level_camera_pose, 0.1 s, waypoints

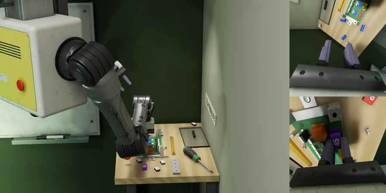R -24 849 1758, 0 100 1, -100 0 -3, 17. L -98 648 1917, 64 76 -10, -76 61 -22, 31. Base. Camera 884, -1 34 94, 100 2 0
R494712690500600501400500497017 L475662729564576490424561478031 B500500500

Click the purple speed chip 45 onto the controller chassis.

R494713689500600501400500497000
